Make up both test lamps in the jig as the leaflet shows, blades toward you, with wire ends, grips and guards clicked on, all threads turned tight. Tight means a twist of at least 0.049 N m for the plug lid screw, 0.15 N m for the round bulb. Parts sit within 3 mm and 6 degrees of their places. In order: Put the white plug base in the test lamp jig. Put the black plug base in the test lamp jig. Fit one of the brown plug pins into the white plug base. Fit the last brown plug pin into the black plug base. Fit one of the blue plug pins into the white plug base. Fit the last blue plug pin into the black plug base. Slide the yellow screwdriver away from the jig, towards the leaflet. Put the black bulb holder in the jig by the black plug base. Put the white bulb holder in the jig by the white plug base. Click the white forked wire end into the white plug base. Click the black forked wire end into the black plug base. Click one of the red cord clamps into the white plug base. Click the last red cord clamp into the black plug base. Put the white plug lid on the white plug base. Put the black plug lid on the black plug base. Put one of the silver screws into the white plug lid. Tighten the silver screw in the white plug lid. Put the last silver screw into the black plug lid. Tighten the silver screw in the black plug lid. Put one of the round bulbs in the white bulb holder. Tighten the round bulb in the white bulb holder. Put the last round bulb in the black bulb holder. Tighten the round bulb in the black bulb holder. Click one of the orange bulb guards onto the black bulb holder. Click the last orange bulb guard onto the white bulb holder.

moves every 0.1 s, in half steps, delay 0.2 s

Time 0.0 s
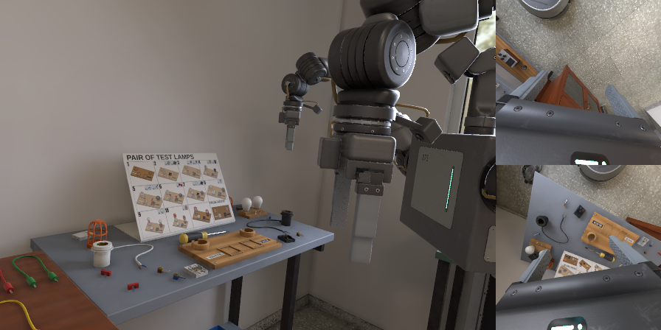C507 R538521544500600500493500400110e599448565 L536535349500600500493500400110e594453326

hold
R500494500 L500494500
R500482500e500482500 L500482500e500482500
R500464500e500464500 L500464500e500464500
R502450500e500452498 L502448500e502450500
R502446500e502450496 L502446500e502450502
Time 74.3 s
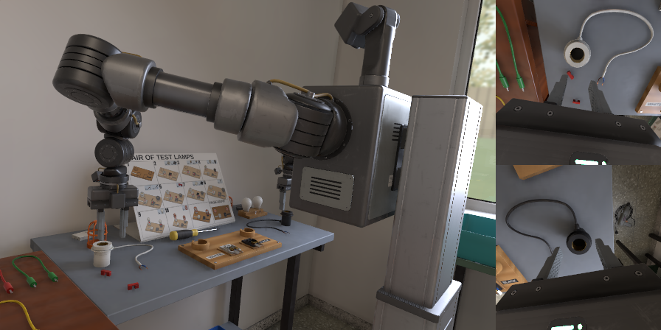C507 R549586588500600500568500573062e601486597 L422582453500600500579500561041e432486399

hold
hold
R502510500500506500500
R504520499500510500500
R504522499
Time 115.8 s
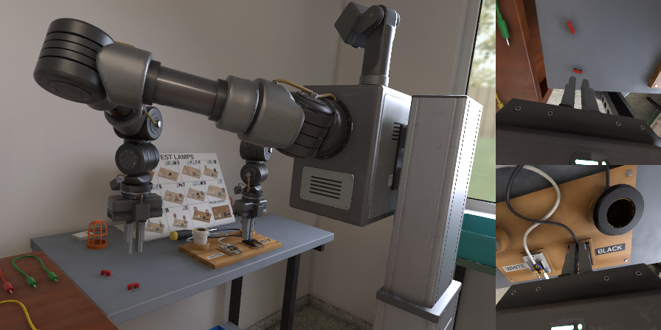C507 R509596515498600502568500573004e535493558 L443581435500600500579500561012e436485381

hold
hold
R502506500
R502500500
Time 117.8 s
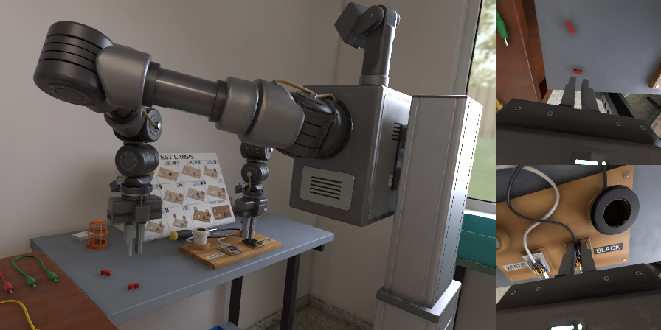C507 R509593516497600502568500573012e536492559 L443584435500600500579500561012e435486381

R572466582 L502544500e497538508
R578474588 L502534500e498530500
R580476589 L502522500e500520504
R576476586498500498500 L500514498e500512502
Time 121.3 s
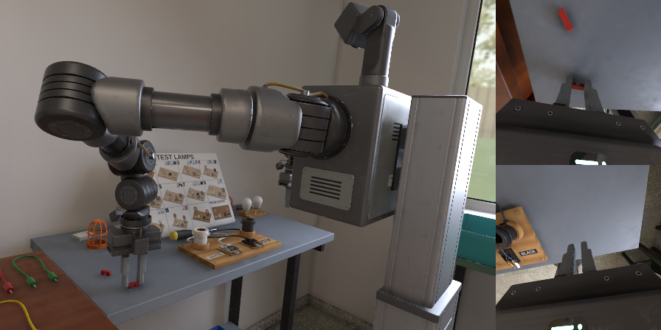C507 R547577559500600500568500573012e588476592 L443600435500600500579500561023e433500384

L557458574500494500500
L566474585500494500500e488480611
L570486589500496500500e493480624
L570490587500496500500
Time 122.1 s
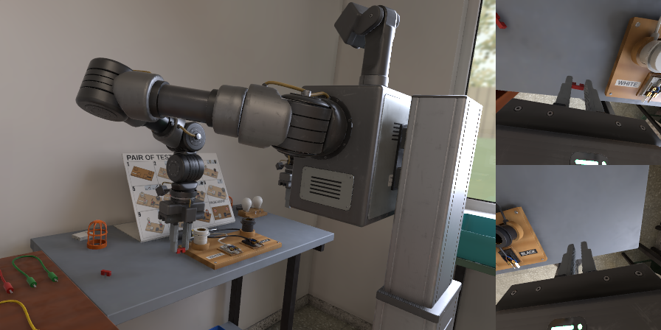C507 R547577559500600500568500573012e587476592 L466588464499600500575501566023e432492419

L570492587e542492614
L570492589502496500500
L566496583500494500500
L559502574500494500500
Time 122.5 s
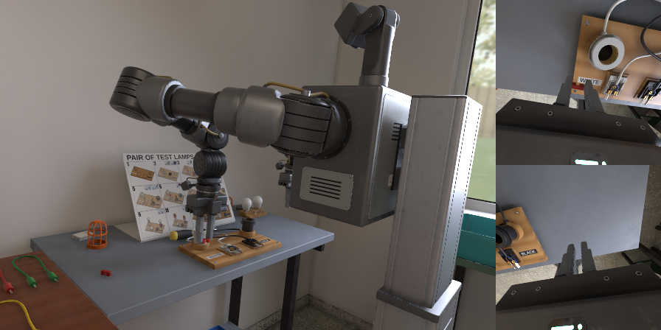C507 R547577559500600500568500573012e587476592 L480587482500600499572501569023e438491443

L547510558500496500500
L531518540502496500500
L519520525502494500500
L509520511
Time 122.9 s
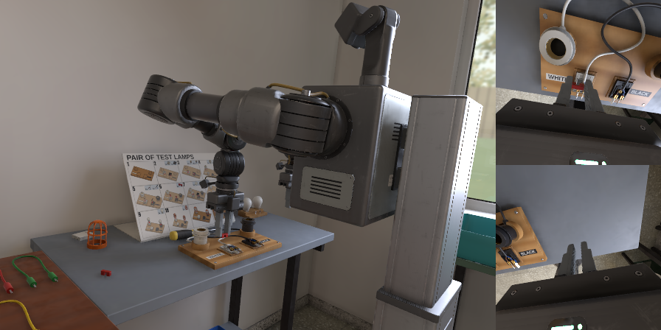C507 R547577559500600500568500573012e587476592 L491588496500600499570501571023e448492461

L502514502
L500510500
hold
hold
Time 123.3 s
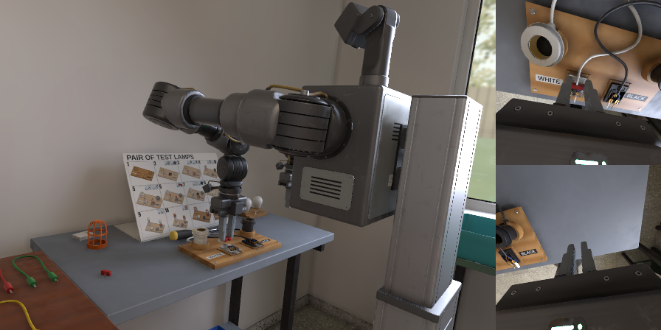C507 R547577559500600500568500573012e587476592 L492591498500600500568501573023e450496464

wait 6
L500500498
hold
hold
hold
L498506500500498500500
L496512498
L498518498
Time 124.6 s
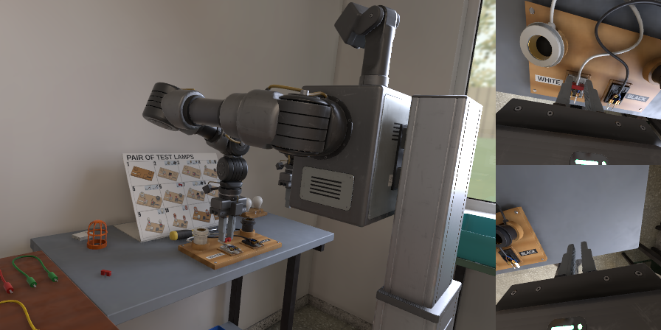C507 R547577559500600500568500573012e588476592 L492592498500600500568501573023e450496464

L498518500
L500516500
L500514500
L500514498
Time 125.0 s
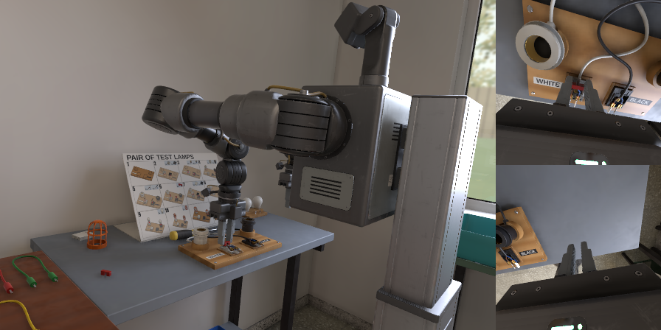C507 R547577559500600500568500573012e588476592 L492595498500600500568501574023e450499464

L500516498
hold
L500514498
L500508498
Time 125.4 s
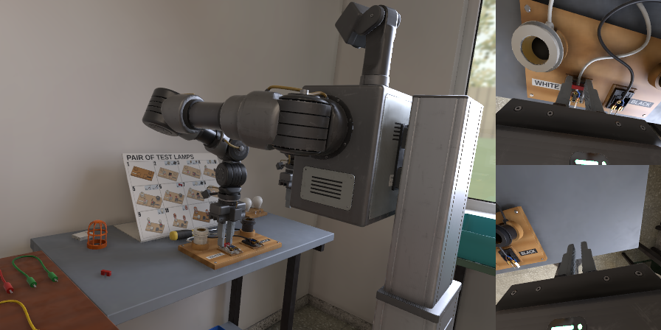C507 R547577559500600500568500573012e587476592 L492596498499600500568500574023e450500464

L500502498
L500500498
hold
hold
L500500498500500500510
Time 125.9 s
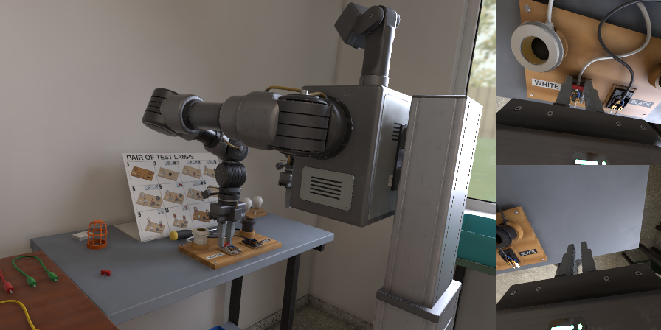C507 R547577559500600500568500573012e587476592 L492596498500600500568500574023e450500464

hold
hold
hold
L500500500
hold
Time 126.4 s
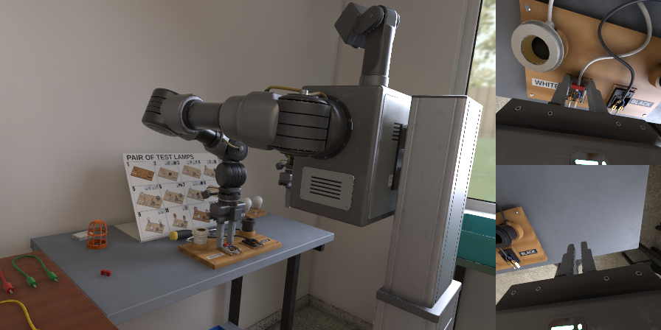C507 R547577559500600500568500573012e588476592 L492596498500600500568500574033e450500464

hold
L500474500500504500505e500470500
L496444498500510500500
L487414490500518500500
L472406478500522500500
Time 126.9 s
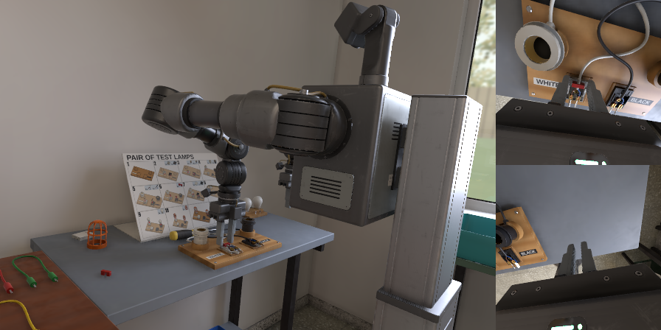C507 R547577559500600500568500573012e587476592 L492593498500600500569500573033e450498464

L448418463500524500500
L428442449500526500500
L413470439500526500500
L407490434498526500500
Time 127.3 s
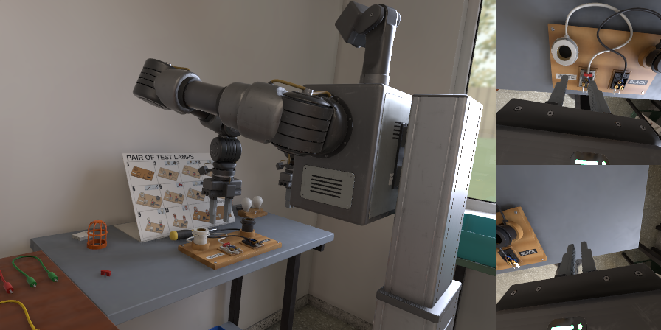C507 R547577559500600500568500573012e587476592 L485576493499600500579500561038e446484456

L408502432498524500500e462500397
L406504432500526500500e467498389
L405502434500526500500
L408502432500524500500
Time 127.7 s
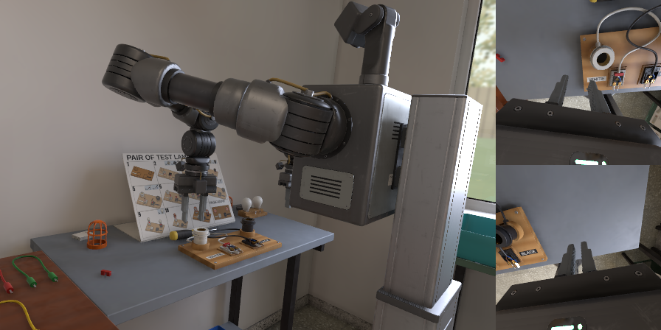C507 R547577559500600500568500573012e587476592 L466574479500600500589500546038e437481436

L408504432500524500500
L406504432500526500500
L406506432500526502500e498504417
L409510434500526502500
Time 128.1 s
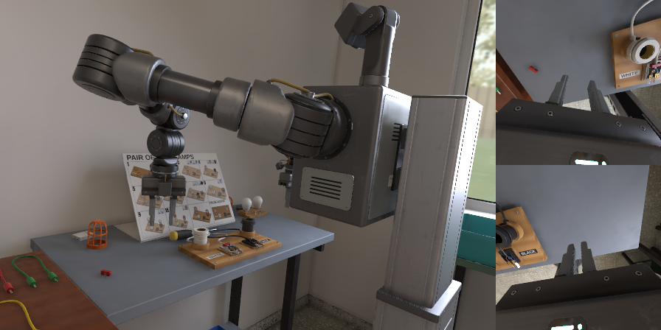C507 R547577559500600500568500573012e588476592 L447575466500600500595500530038e433482414

L415528439500526502500
L424550446498524500500
L444570461498524500500
L465578475500526502500
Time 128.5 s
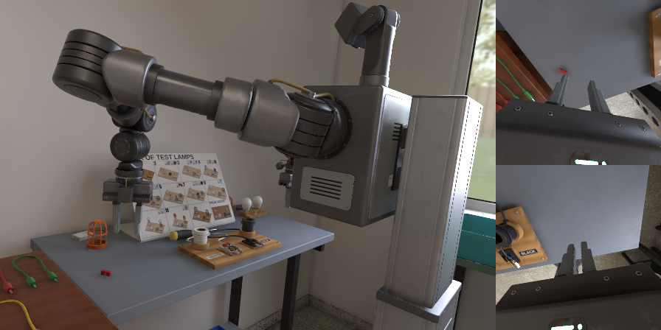C507 R547577559500600500568500573012e588476592 L430578453500600500599500512038e433484398

L483568488502526502500
L495552495500524502500
L500532500500520500500
L500520502500516500500
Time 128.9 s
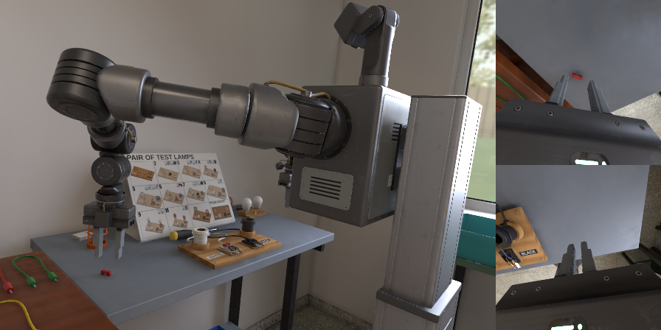C507 R547577559500600500568500573012e588476592 L423593448500600500600500495038e432493396

L500514500
L500508500
hold
hold
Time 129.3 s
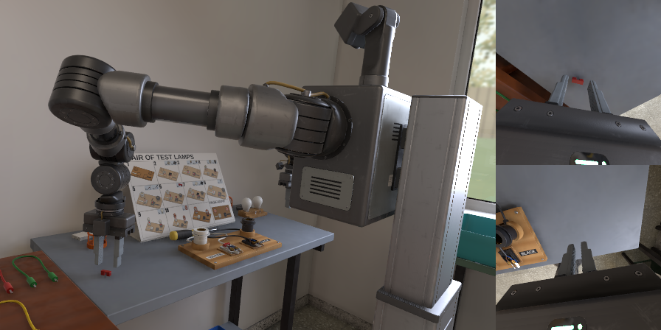C507 R547577559500600500568500573012e588476592 L423597448500600499599500485038e431495397

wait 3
L502514500502502500500
L502524500502504500500e500526498
L500526498500504500500
L498516500
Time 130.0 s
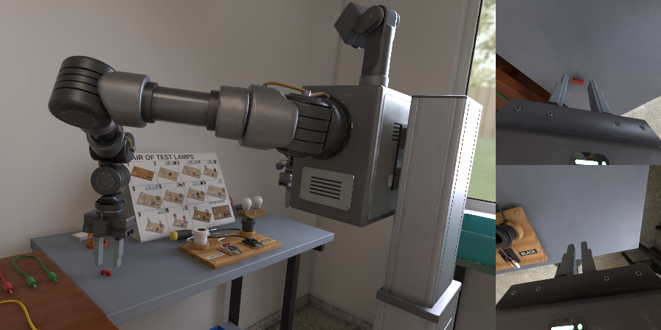C507 R547577559500600500568500573012e588476592 L423598448500600500599500485038e431496397

hold
hold
hold
hold
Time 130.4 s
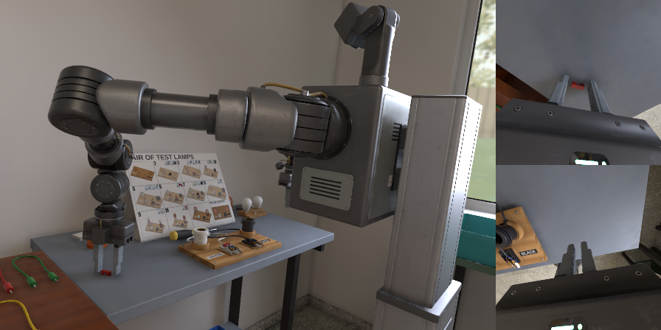C507 R547577559500600500568500573012e588476592 L423602448500600500599500483038e431500397

L500500498500500500462
hold
hold
hold
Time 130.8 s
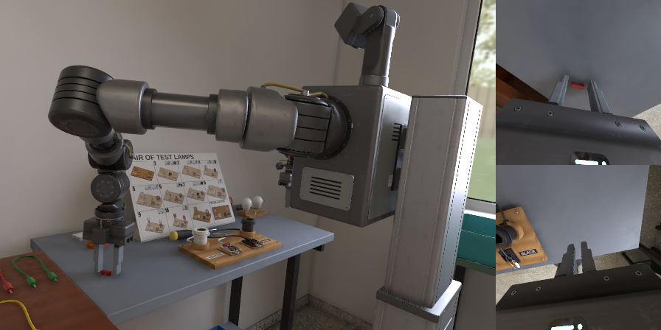C507 R547577559500600500568500573012e588476592 L423602448500600500599500483036e431500397

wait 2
L500496502
L504474502500496500500
L509448507500490500500
L526426519500484500500
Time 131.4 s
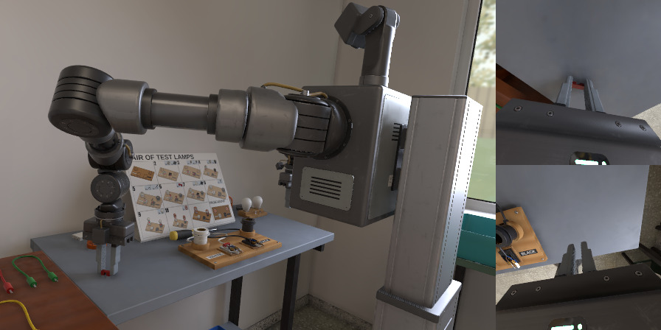C507 R547577559500600500568500573012e588476592 L423601448500600500599500483023e431499397

L546422534500480500500
L568438553500478500500
L583462565498476500500
L588482571498476498500e500484585
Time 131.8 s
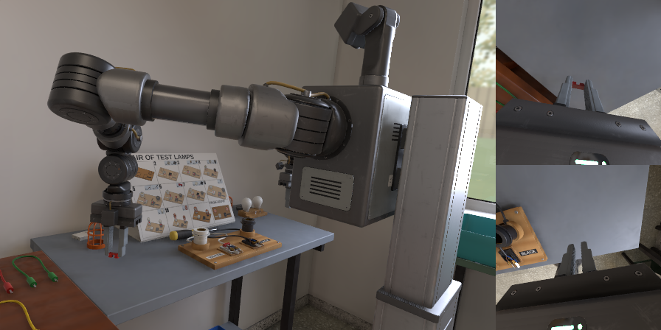C507 R547577559500600500568500573012e588476592 L428589452500600501600500493023e432493397

L590490572500476498500
L590494570500476498500
L590494568500476500500
L592492572500476500500e517492603
